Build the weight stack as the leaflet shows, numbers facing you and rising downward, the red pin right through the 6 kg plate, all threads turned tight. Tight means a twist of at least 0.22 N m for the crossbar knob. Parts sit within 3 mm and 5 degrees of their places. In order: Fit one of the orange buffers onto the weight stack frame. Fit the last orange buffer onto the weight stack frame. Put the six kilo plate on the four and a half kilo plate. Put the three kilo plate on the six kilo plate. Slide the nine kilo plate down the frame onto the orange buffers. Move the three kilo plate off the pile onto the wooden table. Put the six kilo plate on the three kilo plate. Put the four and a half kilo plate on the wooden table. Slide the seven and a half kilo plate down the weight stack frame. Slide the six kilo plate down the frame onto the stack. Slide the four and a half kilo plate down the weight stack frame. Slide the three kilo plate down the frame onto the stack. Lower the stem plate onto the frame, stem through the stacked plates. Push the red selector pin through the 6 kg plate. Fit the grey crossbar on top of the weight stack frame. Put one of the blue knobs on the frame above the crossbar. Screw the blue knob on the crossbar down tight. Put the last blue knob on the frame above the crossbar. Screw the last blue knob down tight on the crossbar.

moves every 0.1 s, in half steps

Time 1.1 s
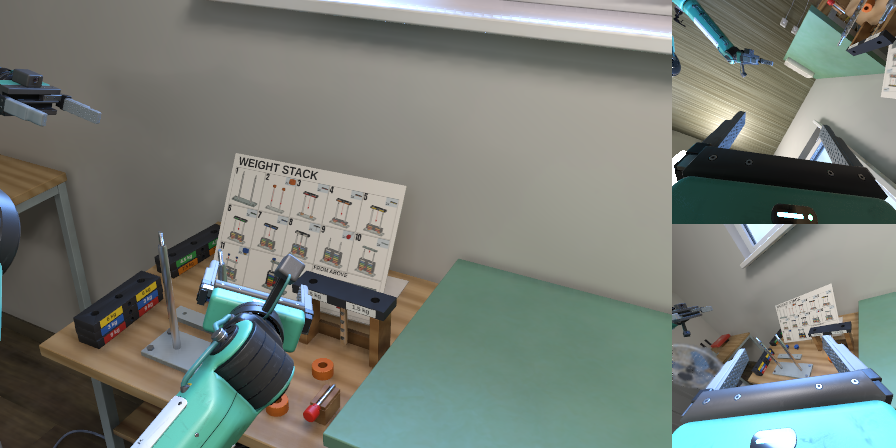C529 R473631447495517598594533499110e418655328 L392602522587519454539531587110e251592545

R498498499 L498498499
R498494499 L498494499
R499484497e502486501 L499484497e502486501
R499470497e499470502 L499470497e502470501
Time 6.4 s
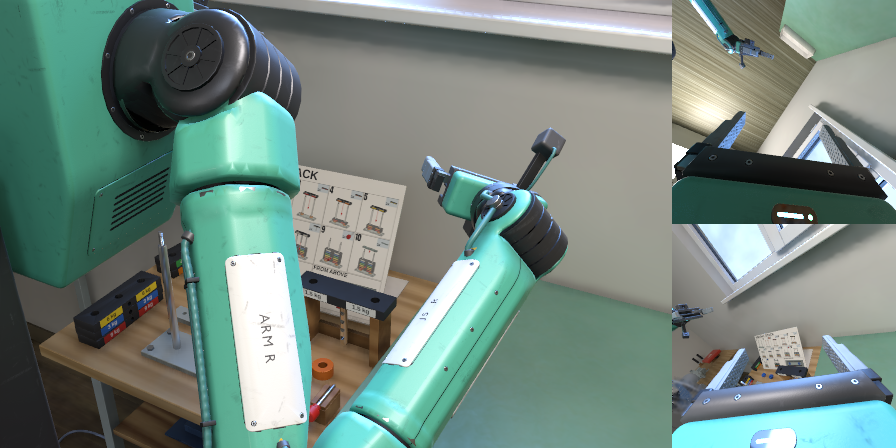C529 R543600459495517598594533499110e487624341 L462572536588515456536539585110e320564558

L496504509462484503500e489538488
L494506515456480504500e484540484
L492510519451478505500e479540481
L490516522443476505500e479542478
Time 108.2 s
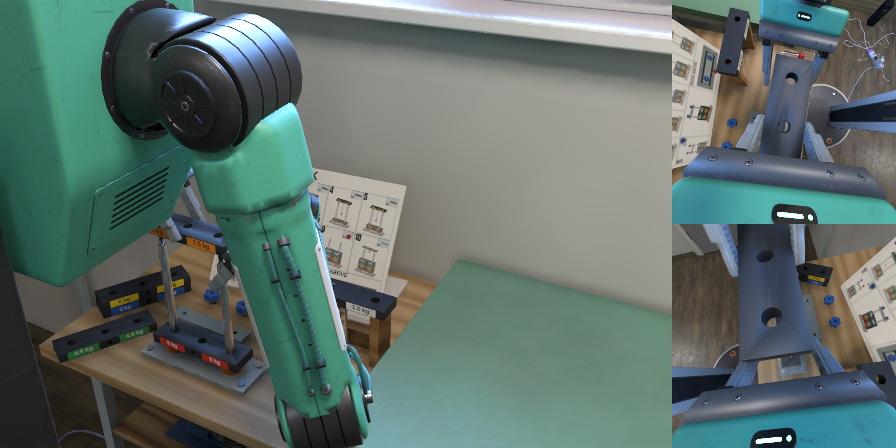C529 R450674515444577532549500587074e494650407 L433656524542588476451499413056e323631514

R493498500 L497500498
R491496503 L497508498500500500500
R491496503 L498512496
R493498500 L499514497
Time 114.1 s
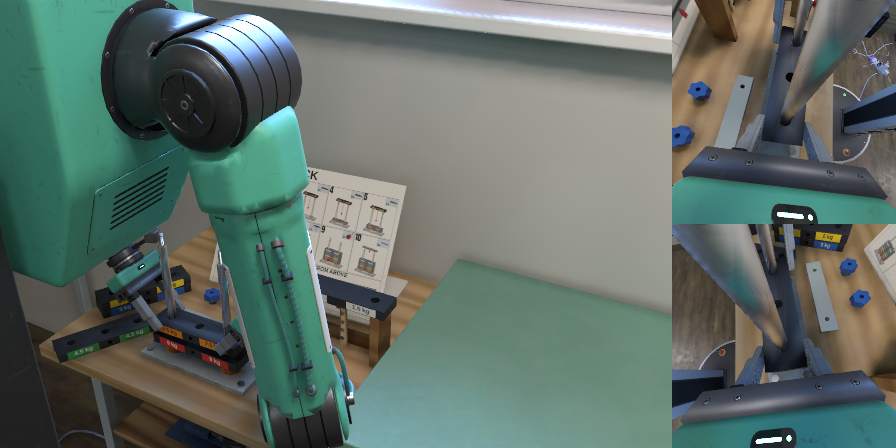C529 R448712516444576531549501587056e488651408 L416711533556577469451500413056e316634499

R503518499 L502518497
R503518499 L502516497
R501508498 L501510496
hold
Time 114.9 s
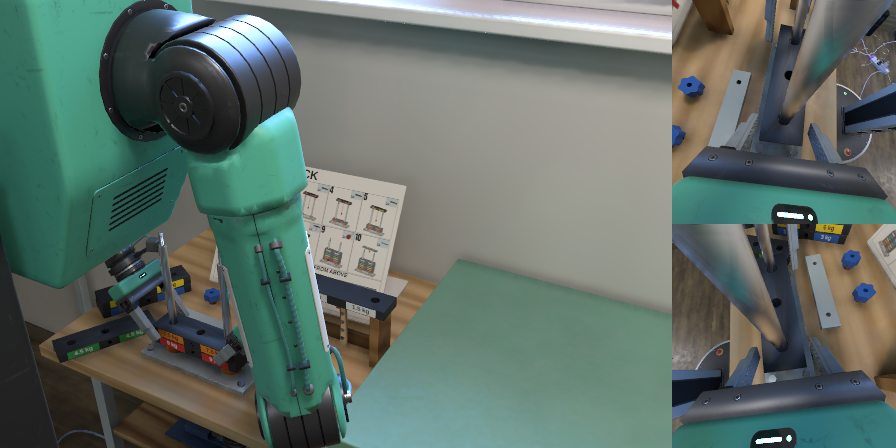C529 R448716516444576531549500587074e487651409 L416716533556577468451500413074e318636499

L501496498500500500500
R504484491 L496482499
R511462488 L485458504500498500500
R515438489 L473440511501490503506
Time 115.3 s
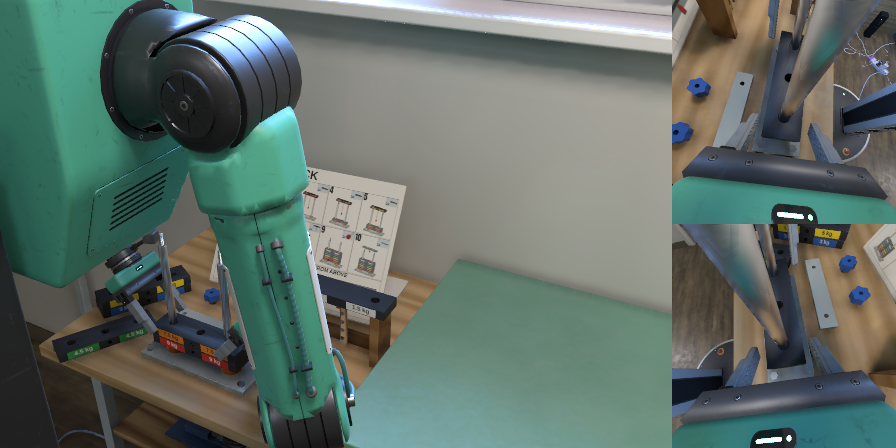C529 R449711515444577532549500587074e488651407 L414710534556577469452499412075e315634500

R511416491 L463434516502478508500
R505404493e520496492 L456436518500470510500
R499398497e520496499 L456440518499468512500
R501402498 L463448523499466512500e460472484
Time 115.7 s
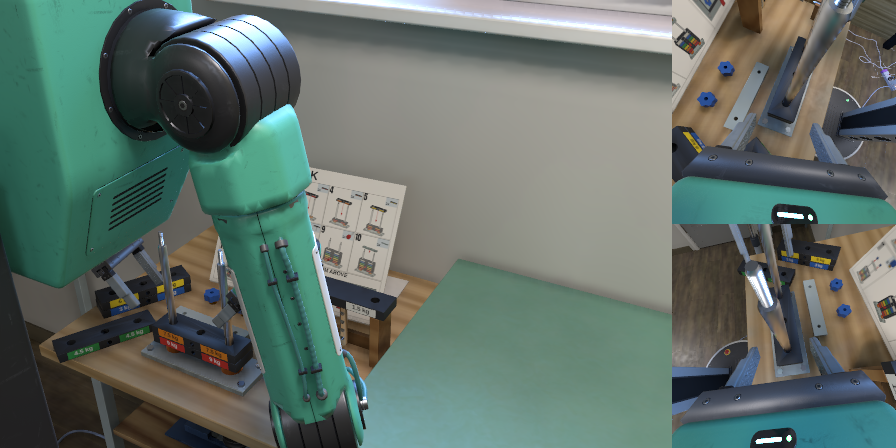C529 R450690514444577532549500587074e492650405 L405697539555581481473496404080e303626498

R500404500 L469458532502464511500
R499418497 L484476545500466510500
R499440497 L503496563502466508500
R501464498 L513514580502466508500
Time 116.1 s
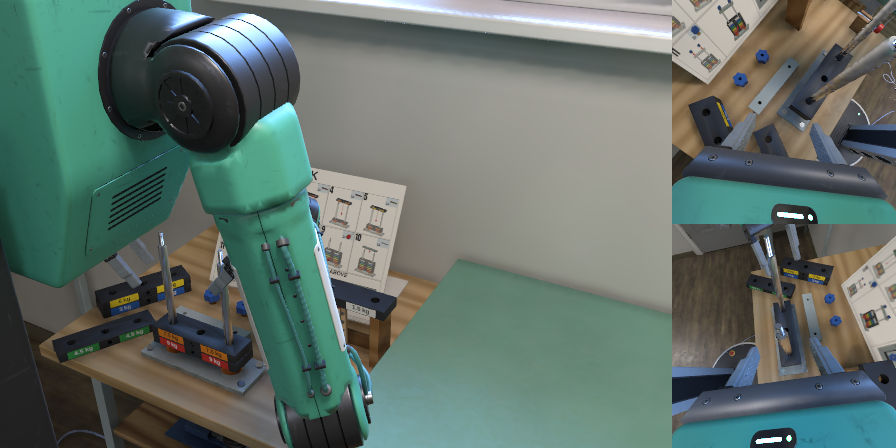C529 R450675514444577532549500587074e494650406 L403693550552585496499496400080e301625497

R500484500 L514526585501466506500
L507528582502464504500
L489524573503464502500
L470520565503464502500
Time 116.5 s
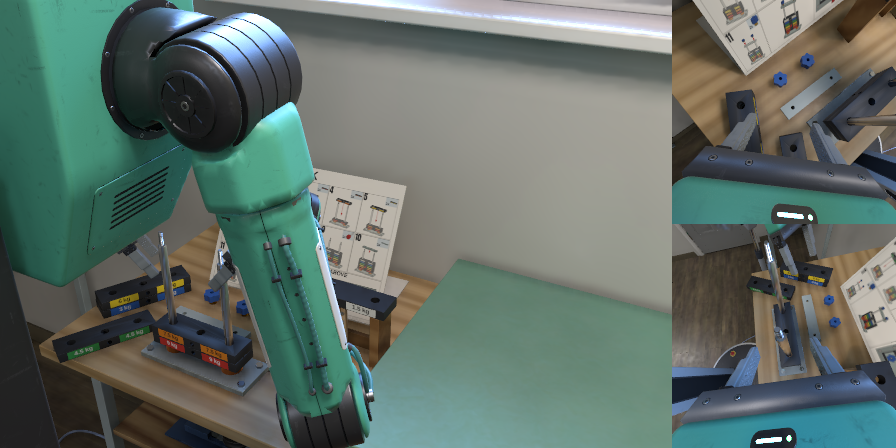C529 R450674515444577532549500587074e494650407 L403699566550586508522497402080e310630499

L459518557503464502500
L455520552503464502500
L456528547503464502500e515518481
L466536535503472502500e521520483
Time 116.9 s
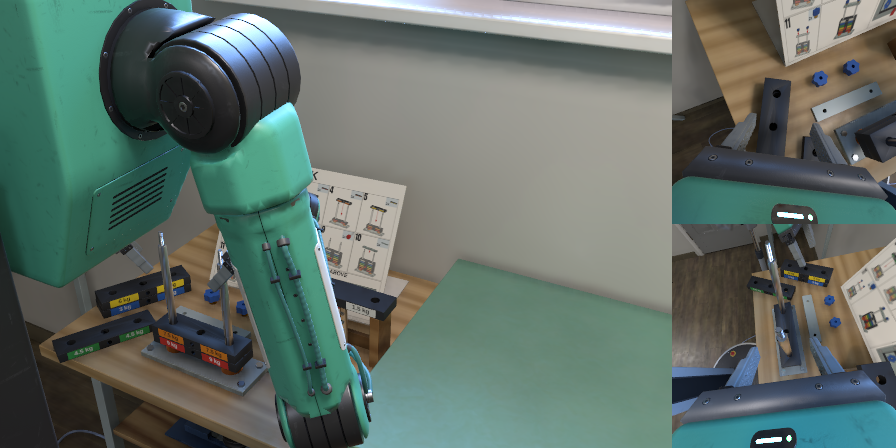C529 R450674515444577532549500587074e494650407 L393705579544587524550499413080e312633496

L484540516
L498532503502496501500
hold
hold
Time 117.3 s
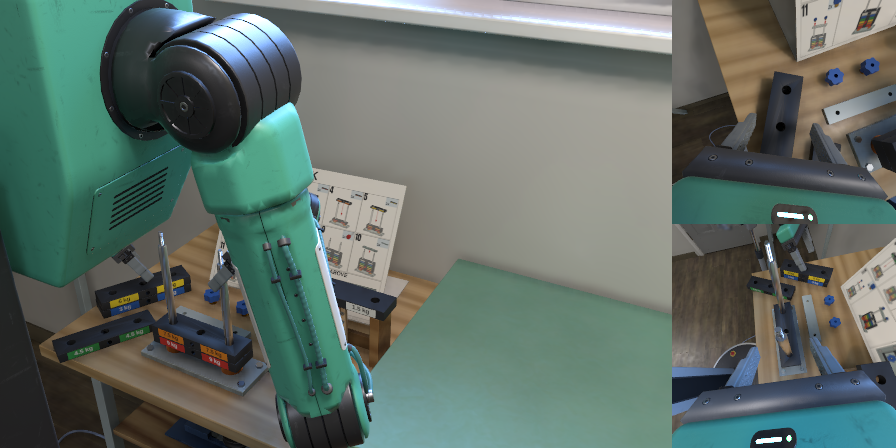C529 R450674515444577532549500587074e494650407 L392711581542587526553500415080e315635495

L499498497
L499498497
hold
L501500498500500500496
L499518497501500498500
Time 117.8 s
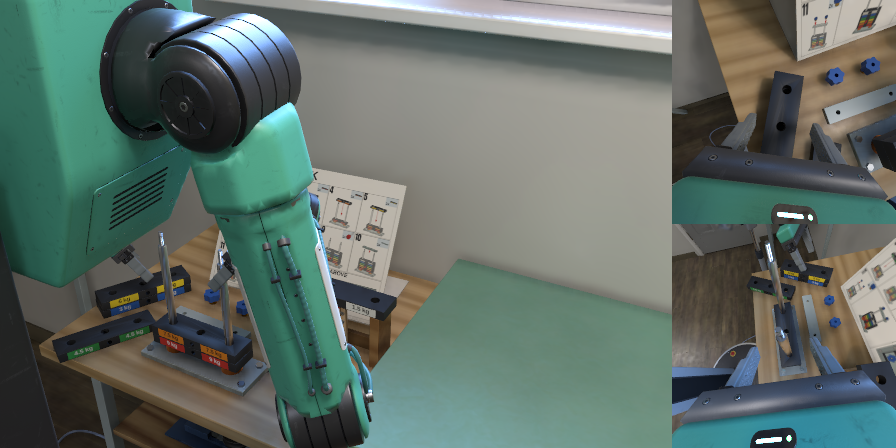C529 R450674515444577532549500587074e494650407 L391711581542587526553500415080e315635495

L498534499
L500538500
L500534500
L501532498
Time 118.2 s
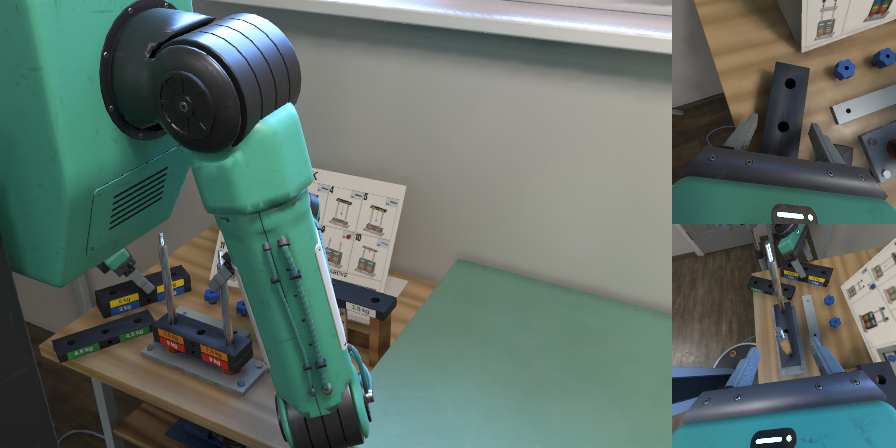C529 R450674515444577532549500587074e494650407 L391719581543586526553500415076e318637496

L502526497
L501514496
L499504497
hold
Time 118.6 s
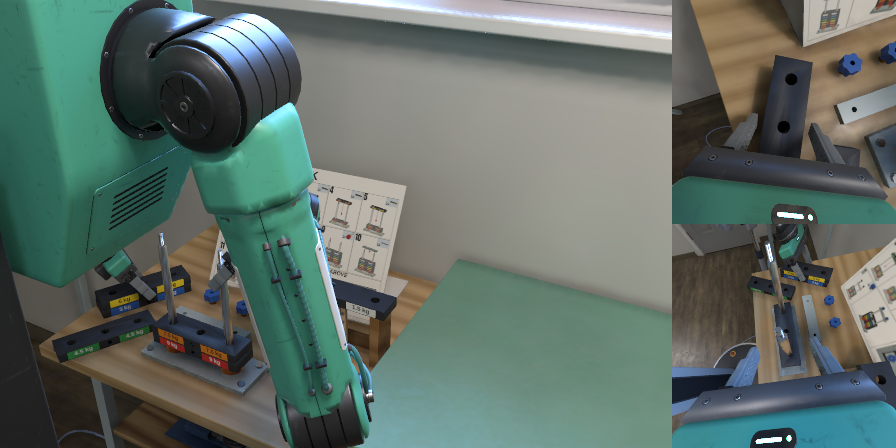C529 R450674515444577532549500587074e494650407 L391723581543586526553500415076e320638496

L501496498500500500460
L501496498500500500460
L498498499500500500460
L499498497500500500490
L499498497500500500490
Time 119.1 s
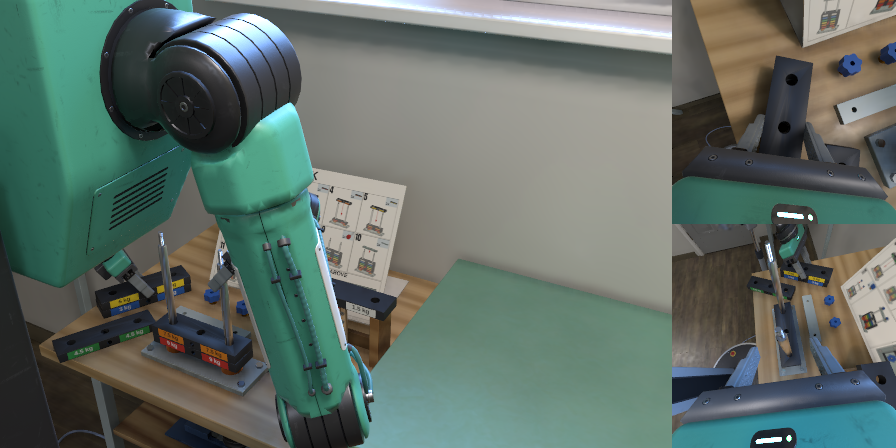C529 R450674515444577532549500587074e494650407 L391723581543586526552500415056e320638496

L499498497500500500490
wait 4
L499490497502500501500
L498482499505502503500
R501498496 L497474501516504509500
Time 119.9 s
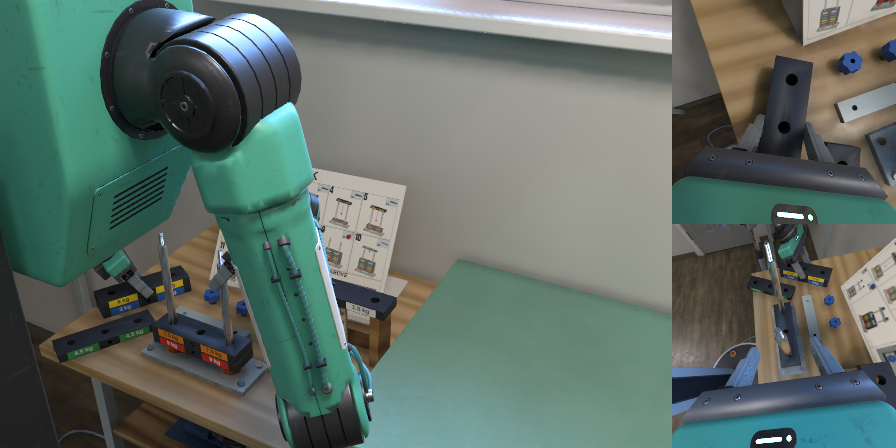C529 R450674515444577532549500587074e494650407 L391723581541587528552503414056e319637495

L499466502527504514500
L501462498533506515500
L501460498534506514500
L497454498533506515500
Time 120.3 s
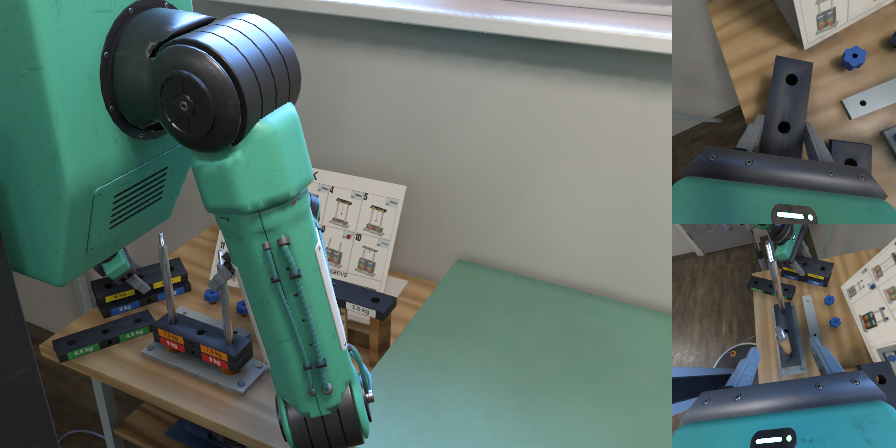C529 R450674514444577532549500587074e494650407 L390718581532583545546528416056e318639488

L497456498531506514500
L502458497525506510500
L508460491515506506500
L516452487509508504500e499502484
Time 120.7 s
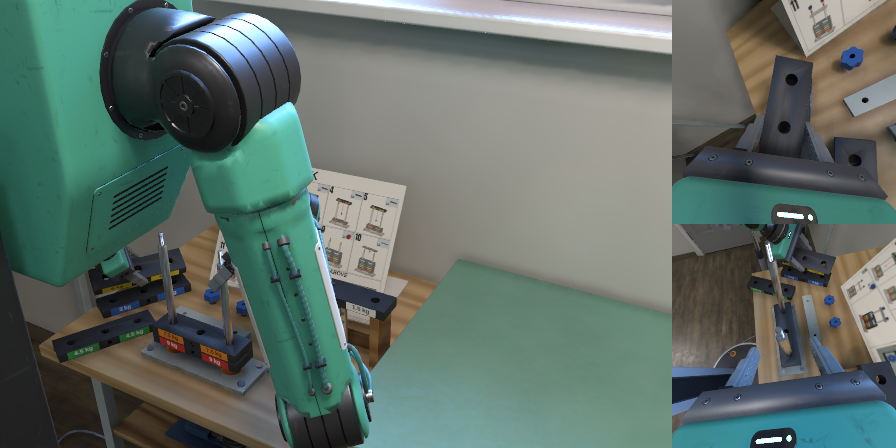C529 R450674515444577532549500587074e494650407 L390712580528579555541542419056e318640481

L523444477504510501500e490496490
L531432468504512498500e480490498
L534420465504514498500e473484504
L539412461501516498500
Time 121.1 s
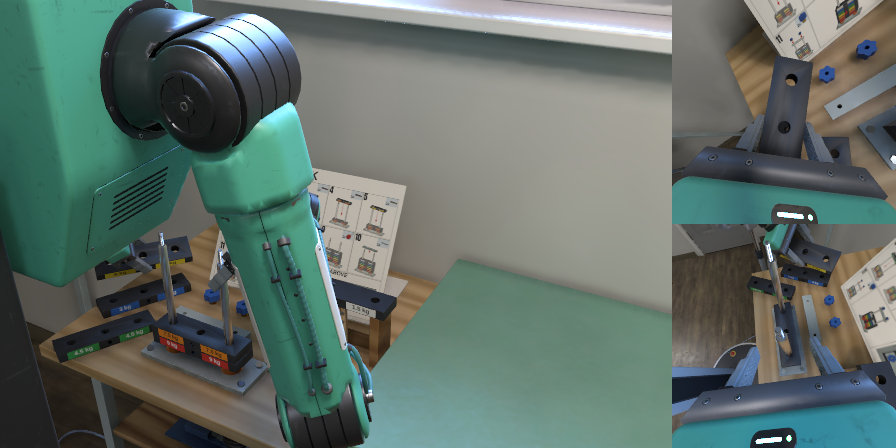C529 R450674515444577532549500587074e494650407 L396700575532578553533543416056e314638480

L541408458501518498500
L542410456501520498500
L543408455503524499500
L544408453504526498500
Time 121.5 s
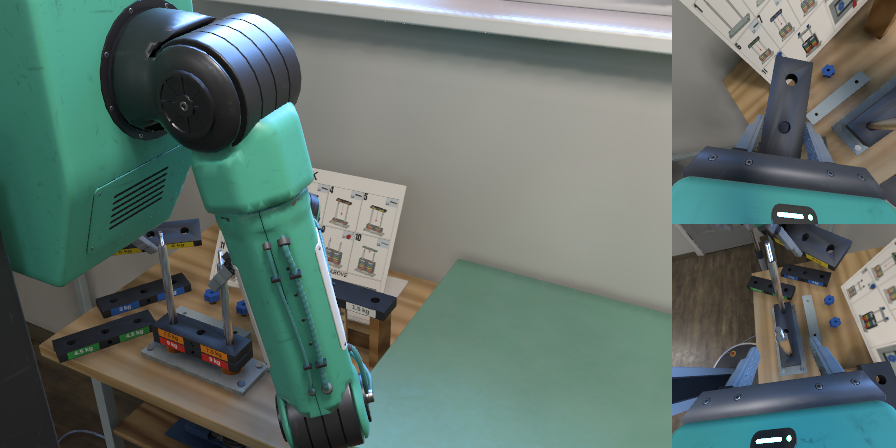C529 R450674515444577532549500587074e494650407 L405680565541579547518543412056e308634484

L543410452502526497500
L543412447501530498500
L545412446501534498500
L548418441501536498500e496484541
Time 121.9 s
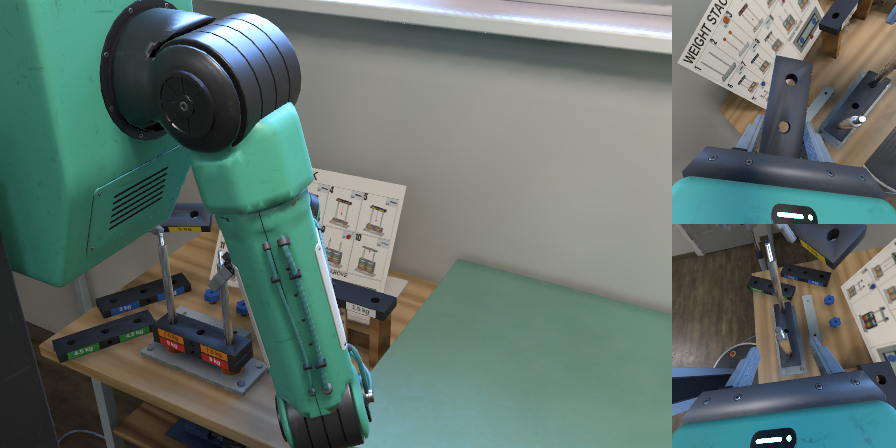C529 R450674515444577532549500587074e494650407 L414664554550579536497543410056e304629492

L552424439501534498500e508494537
L559434436501532498500e521502536
L561446435502530497500e532508534
L560460441501524496500e535516527
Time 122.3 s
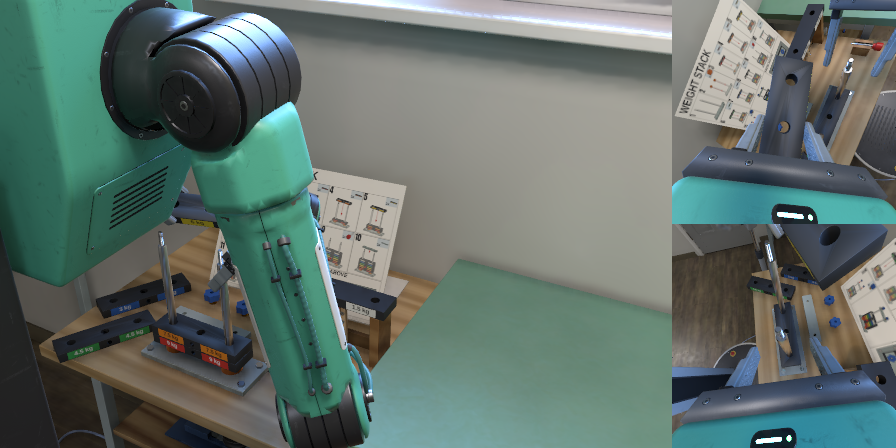C529 R450674515444577532549500587074e494650407 L425654543557579524478543412056e308629499

L550470449499518497500e537516520
L538476458497516501500
L525484467493512503500
L510494471485510504500
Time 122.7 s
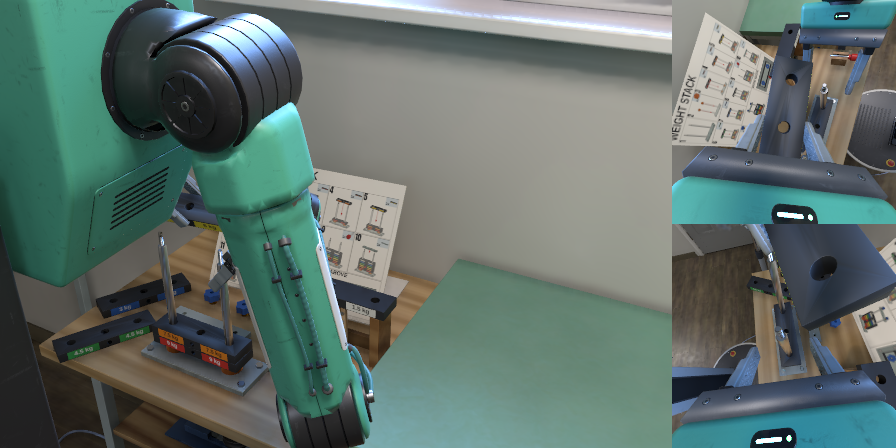C529 R450674515444577532549500587074e494650407 L434651533558581513466538414056e315632504

L502502472475510507500
L496504473472512512500
L496504471470512516500
L496504471468510515500
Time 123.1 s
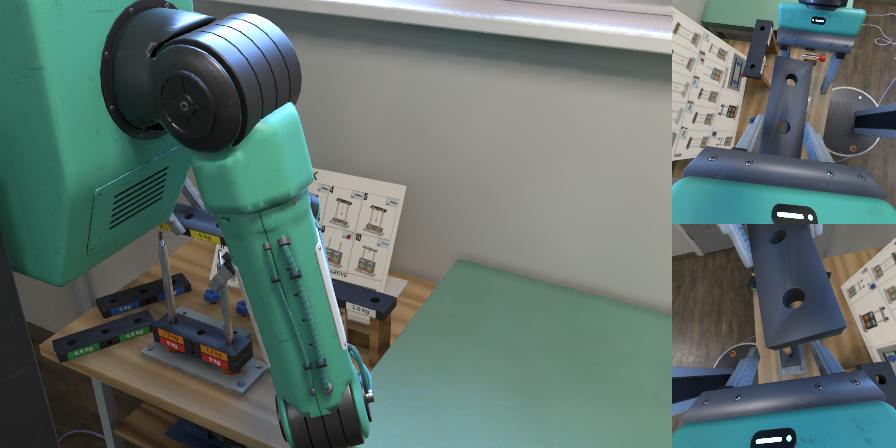C529 R450674515444577532549500587074e494650407 L434654528549587490456515412056e320632510

L496502473472510512500
L498500479479508510500
L499498484485504507500
L498496492492502502500
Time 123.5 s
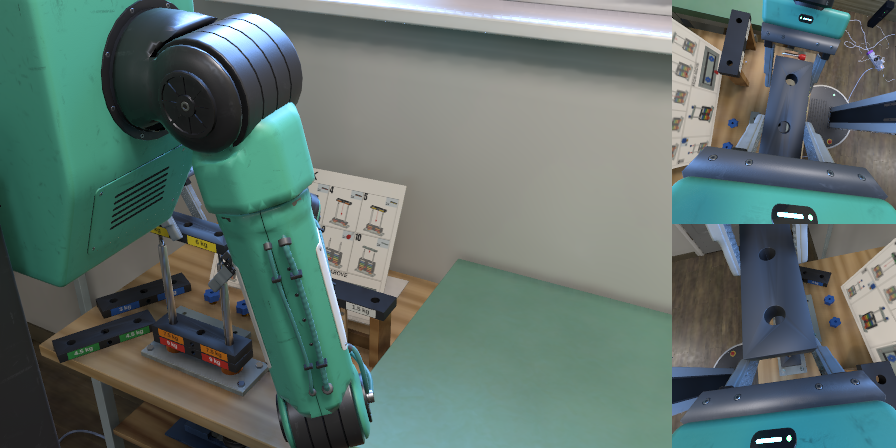C529 R450674515444577532549500587074e494650407 L434656524542587475451499413056e324632513

hold
hold
hold
R496498499 L498496496
R492498502 L498504496
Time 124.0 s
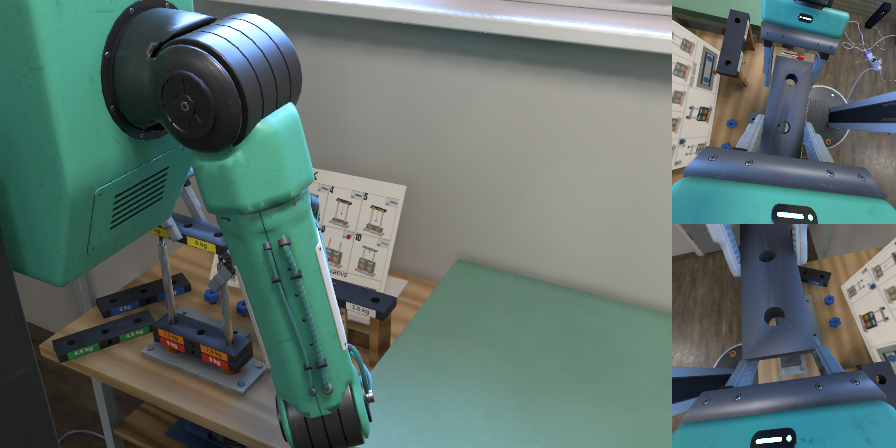C529 R450674515444577532549500587074e494650407 L433656524542587475451499413056e324632513

R491498503 L496510495500500500500
R491498503 L498512496
L498514496
L499516497
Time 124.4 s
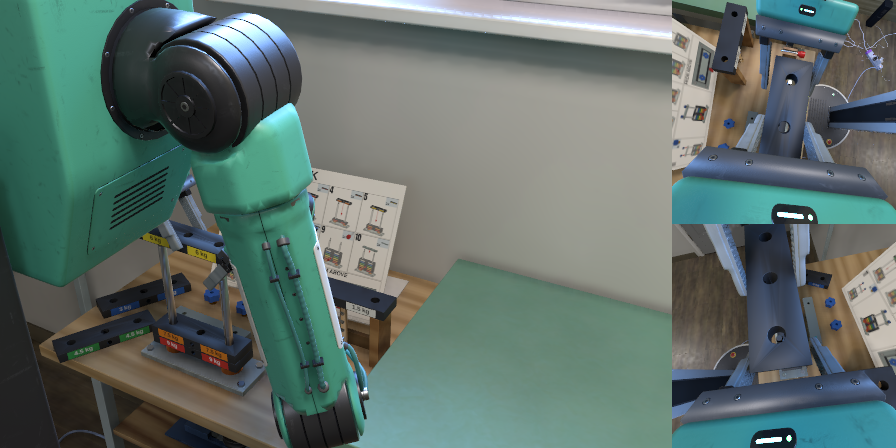C529 R448674516444577532549500587074e492650408 L433661524542587475451499413056e323633511

L498516499e503508488
L499514497e503508488
L499514497e500504493
L498514499e499500497
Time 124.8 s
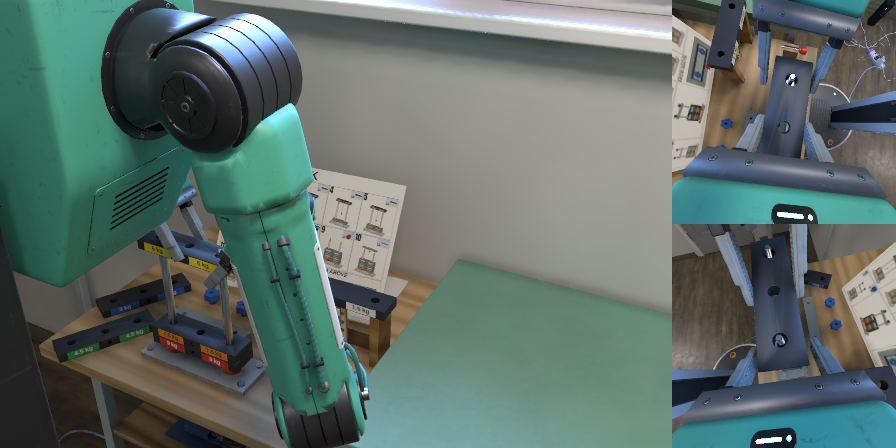C529 R448674516444577532549500587074e493650408 L433667524542587475451499413056e323634509

L497516498500500500500e499502497
L498514496e501502496
L498510496e502502497
R499498497500500500460 L499504497e501500498
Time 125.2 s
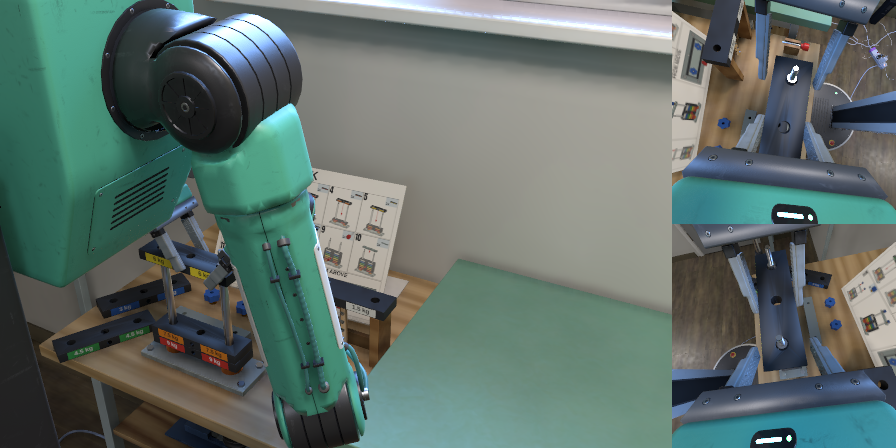C529 R448674516444577532549500587074e493650408 L433671524542587475451499413056e323635507

R499498497500500500460 L499498497e502498501
R499498497500500500460 Le502498504
R501498496502500501490
R501498496502500501490
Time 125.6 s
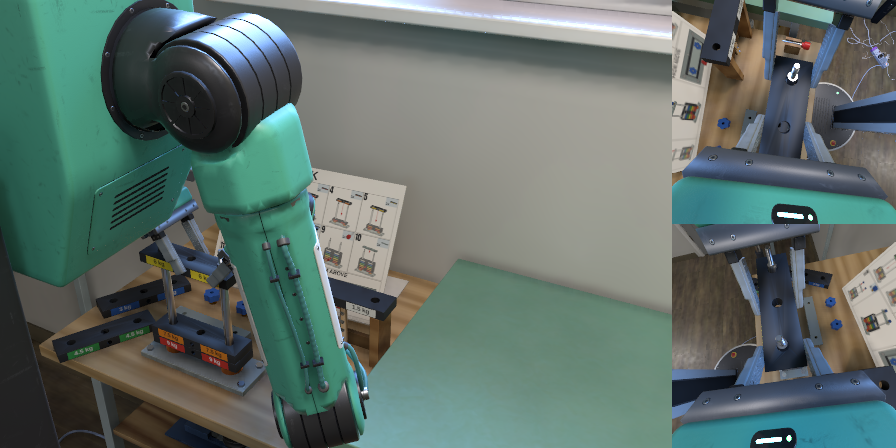C529 R448674516444577531549501587056e492650408 L433673524542587475451499413056e323635507

R501498498501500498490 L498490499497500501500
hold
hold
R501498496
hold
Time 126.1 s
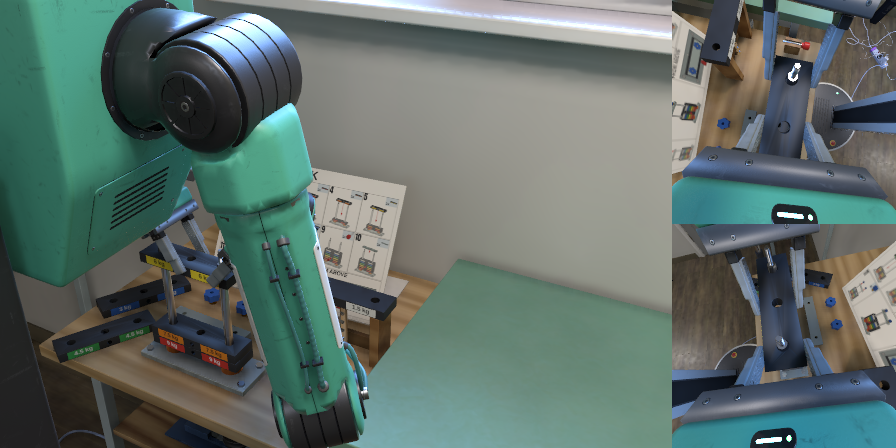C529 R448674516444577531549501587056e492650409 L433673524542587475451499413056e323635507

hold
hold
L499498497
L499512497499500502514
L499510497
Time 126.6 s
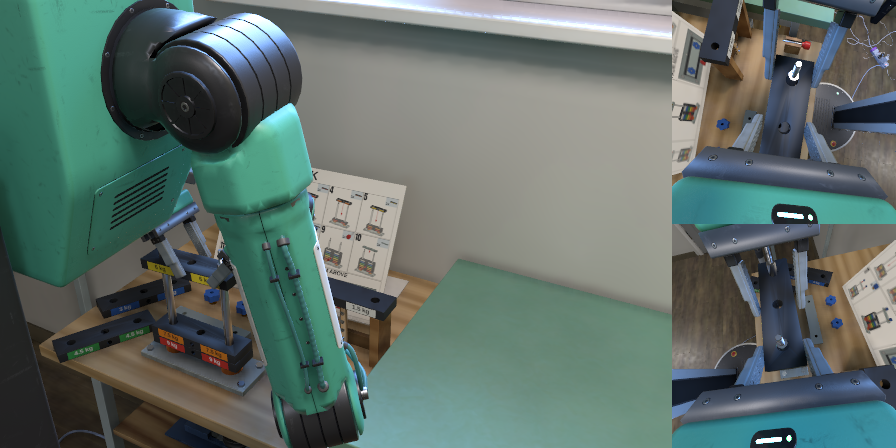C529 R448675516445578531550501587056e492650409 L433675524542587475451499413070e323635506

L498502496
hold
L494500498
L473498511500500500500
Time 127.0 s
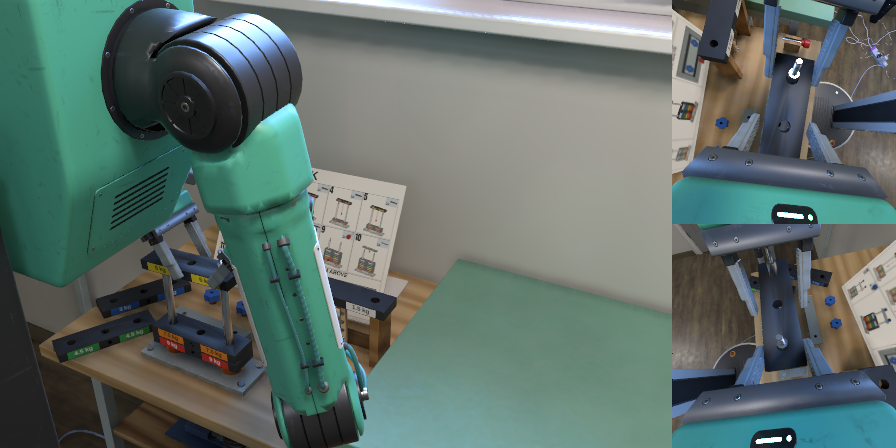C529 R448675516445577531549500587056e492650408 L433675524542587475451498413070e323635507

L453496523499500497500
L441498530495500489500
L441502530491500482500
L450504524490500479500
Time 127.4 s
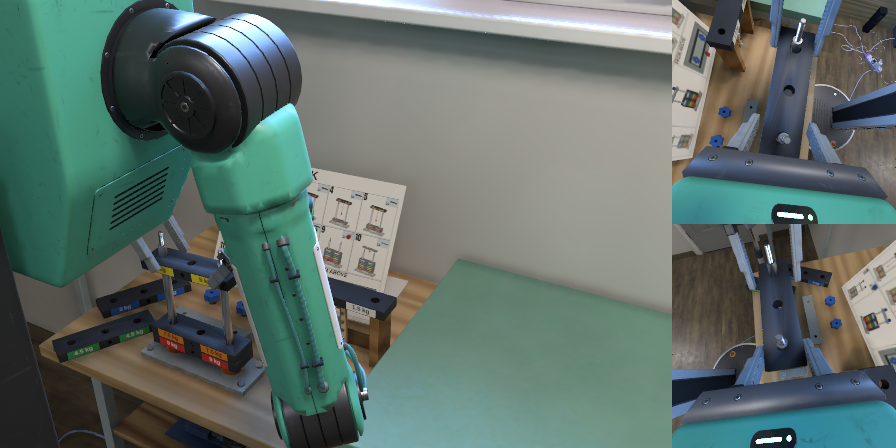C529 R448675516445577531549500587056e492650408 L422675530548583471451499413070e311628506

L463504518490500479500
L480502508495500487500
L494500501
hold
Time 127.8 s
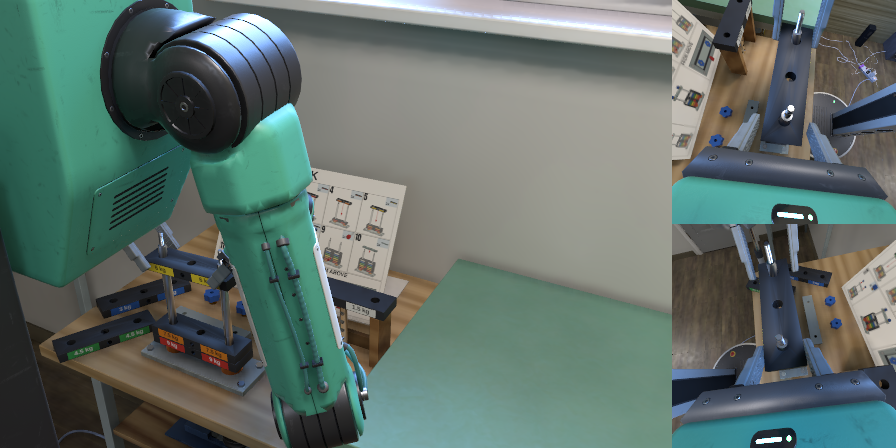C529 R448675516445577531549500587056e492650408 L417676533556576468451500413070e306625504

L501498498500500500460
L499498497500500500460
L499498497500500500460
L501498496500500500490
R501496498 L501500496500500500490
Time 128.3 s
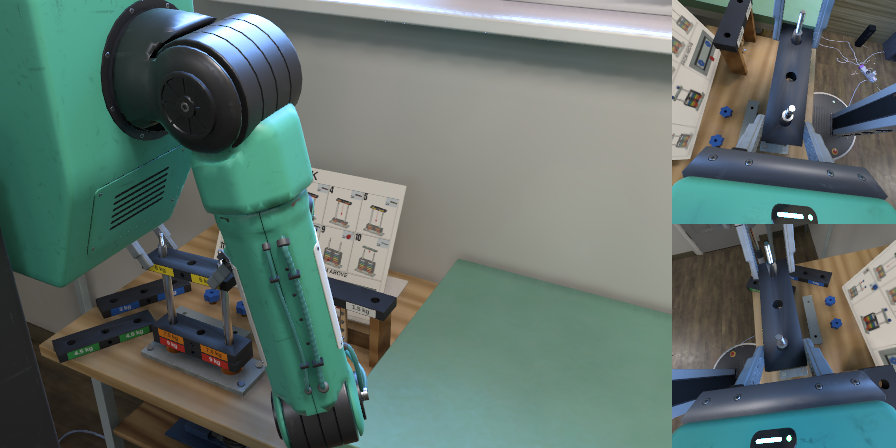C529 R448675516445577531549500587056e492650408 L417676533556576468451500413056e306625504

R501516498 L501510496500500500490
R501542498 L501528496
R501566498 L499552497
R499582497 L501572496
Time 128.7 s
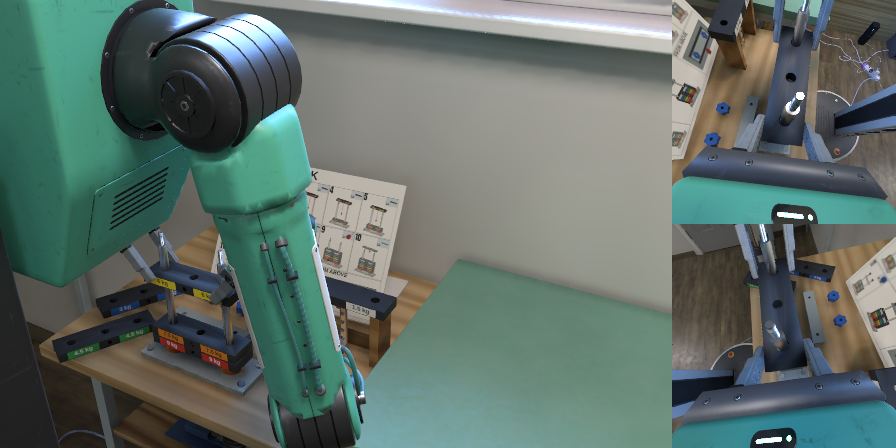C529 R448683516444576531549501587056e491650407 L417683534556577469451500413056e307627502

R501588496 L499584494
R502582497e496500502 L501580496
R501568498e499500504 L501566496
R501552498 L501550496
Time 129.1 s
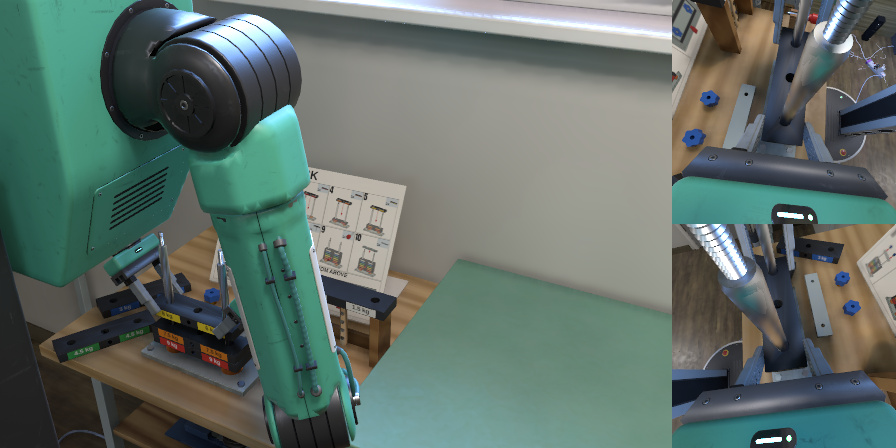C529 R448702516444577531549501587056e490650407 L416701533556576469451500413056e312632499

R501534498 L501532496
R502526497 L501524496
R502520497 L501520496
R502518497 L501518496
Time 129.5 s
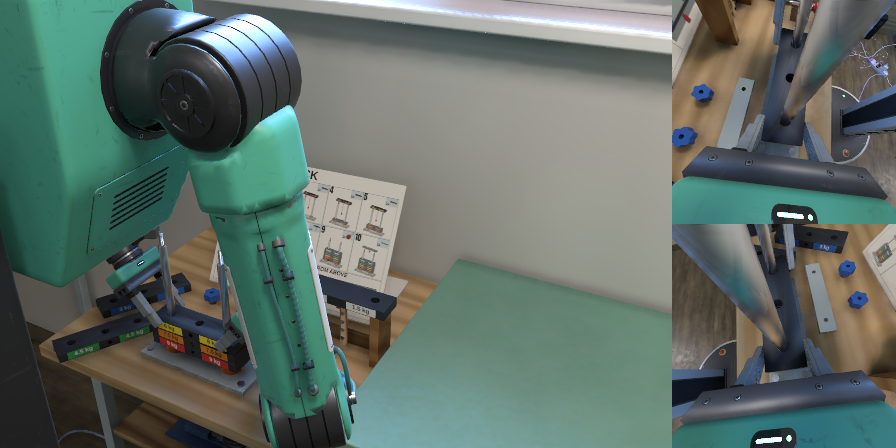C529 R448710516444577531549501587056e489651407 L416709533557576469451500413056e315634498

R501508498 L501510496
R501504498
hold
hold
R501504498501500498518 L499510494501502503518
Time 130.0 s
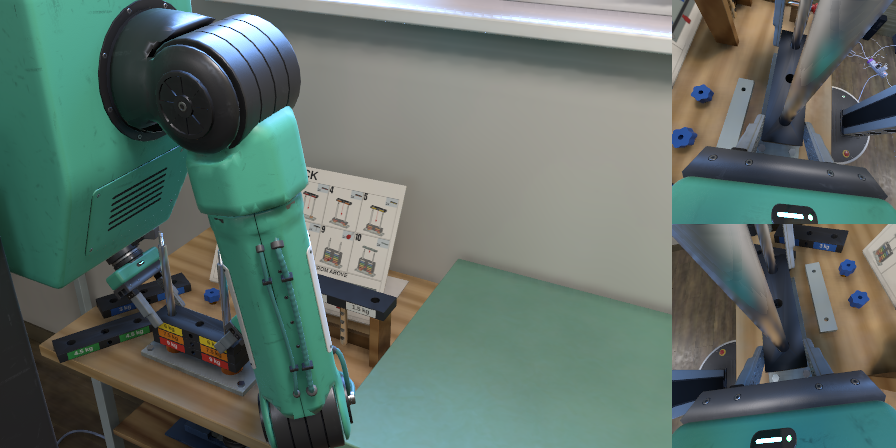C529 R448710516444577531549501587056e489651408 L417709533557576468451500413056e316634498

hold
hold
hold
R503486492 L494482501
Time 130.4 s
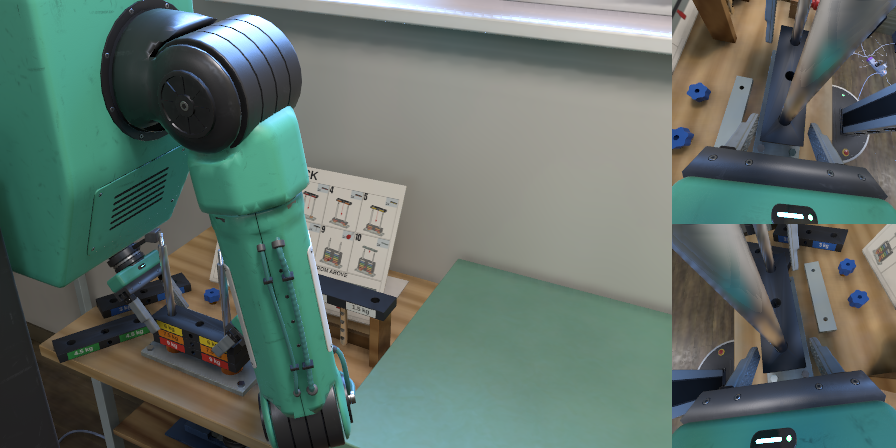C529 R448711516444577531549500587074e488651408 L417710533556576468451500413074e316635498

R511468488 L487460505500498500500
R515446489 L477452509501488503506e467482495
R511426491 L472460510500478507500e462480484
R506412495 L469470510500470510500e463482480
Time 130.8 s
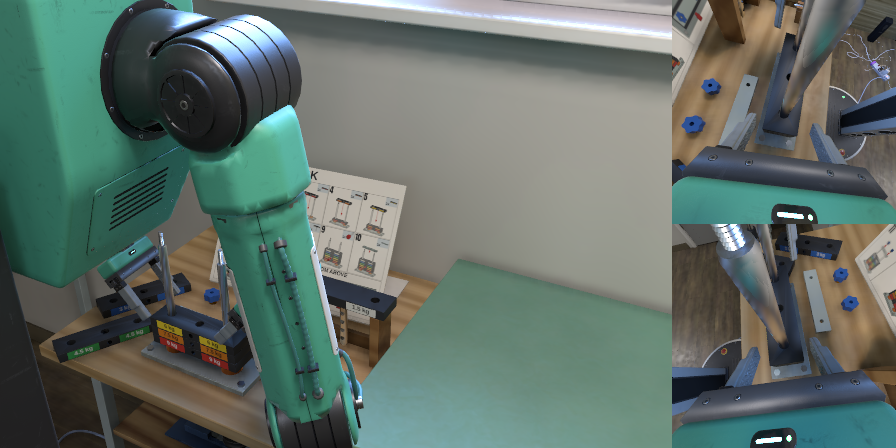C529 R450700514444577532549500587074e491650405 L412702535557578473458499409080e310631497

R502410497 L469478510502466511500
R501410498 L467486509502466511500
R498414499 L467490509500466510500
R498430499 L467496509500464510500
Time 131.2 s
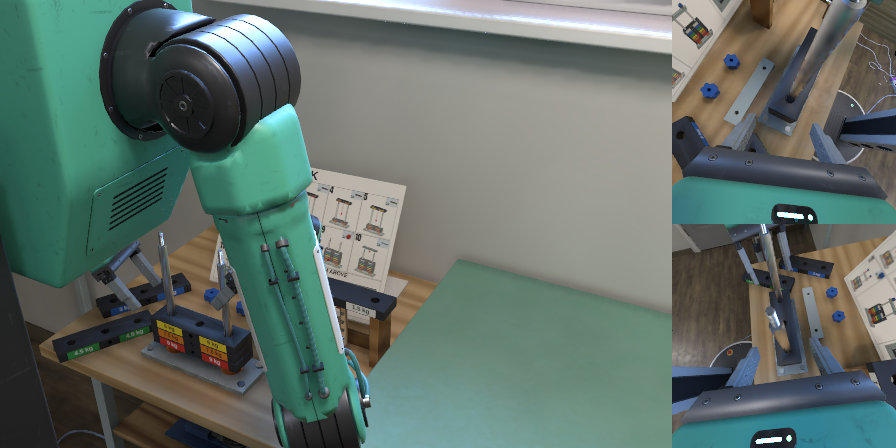C529 R451683514445577532549500587074e493650406 L406699537555582486479497402080e302628492

R499448497e511498512 L465500508502464508500
R499468497 L463506508500466507500
L460510509501464506500
L460514509501464506500
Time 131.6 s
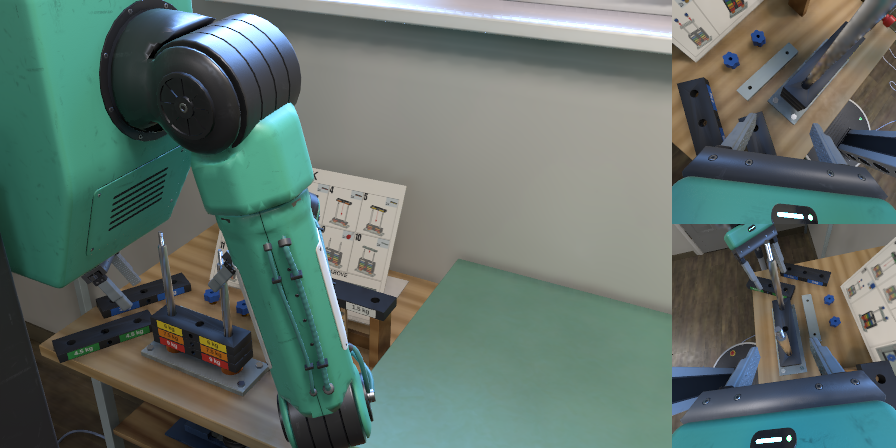C529 R450674515445577532549500587074e494650407 L397700540552585502510496401080e298626484

L458516508502466504500
L457518509502464504500
L456520508503464502500e506510439
L456526508503466502500
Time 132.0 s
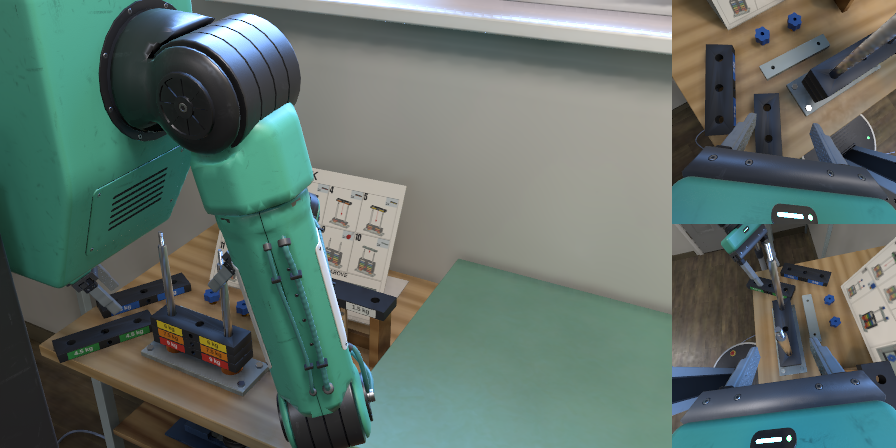C529 R450674515444577531549500587074e494650407 L387705543548586516536498407080e298627472

L454536507503466502500
L463544504504474501500
R501498498 L483544500503488499500
L496532499
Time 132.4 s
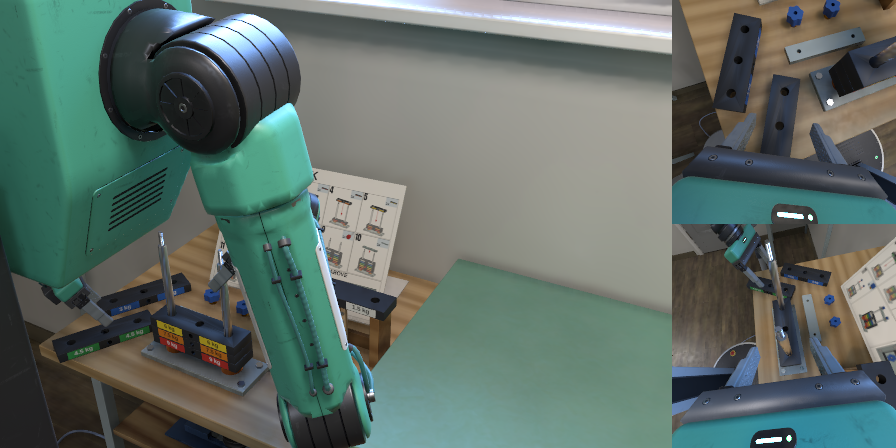C529 R450674514444577532549500587074e494650407 L380712544543586526552500414080e301630464

L500514500
hold
R501498496 L502498497
hold
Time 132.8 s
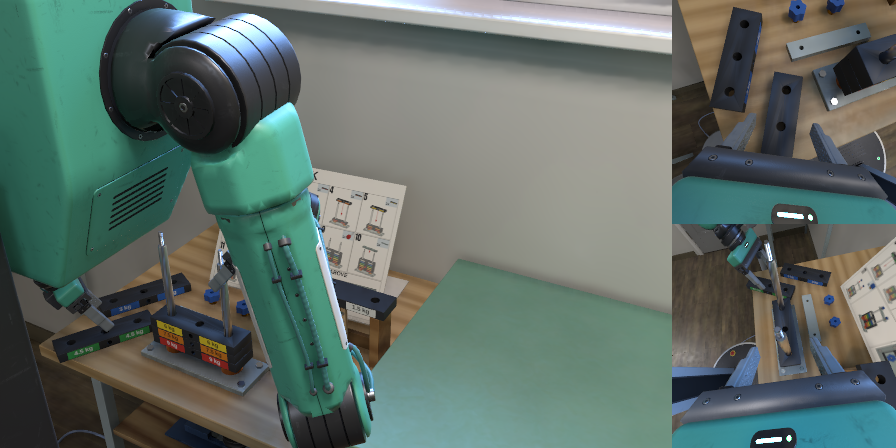C529 R450674515444577532549500587074e494650407 L380716544543586526552500414080e301630464

hold
L500518500499498502496
L500538500
L501542498
